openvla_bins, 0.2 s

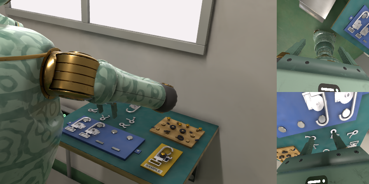R -129 86 1134, 6 81 58, -86 -26 45, 62. L -440 -16 986, -6 90 42, 98 14 -16, 110. Camera 629, 6 -90 -42

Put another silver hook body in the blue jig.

148 116 156 131 127 126 143 128 128 128 128 128 128 255
